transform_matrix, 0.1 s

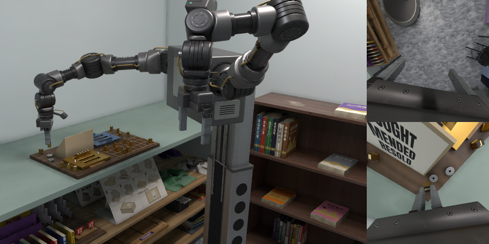R 607 -475 93, 0 -1 -100, 28 96 -1, 14. L 382 503 421, 0 0 -100, 0 100 0, 110. Base. Camera 888 1362 762, -46 -84 -30, -88 47 4
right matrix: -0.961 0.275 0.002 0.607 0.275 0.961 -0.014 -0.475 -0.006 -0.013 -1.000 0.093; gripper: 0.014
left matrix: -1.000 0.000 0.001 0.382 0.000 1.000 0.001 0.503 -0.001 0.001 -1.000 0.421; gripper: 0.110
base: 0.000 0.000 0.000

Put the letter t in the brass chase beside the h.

right matrix: -1.000 -0.005 0.003 0.604 -0.005 1.000 -0.027 -0.403 -0.003 -0.027 -1.000 0.093; gripper: 0.000
left matrix: -1.000 0.000 0.000 0.383 0.000 1.000 0.001 0.504 0.000 0.001 -1.000 0.420
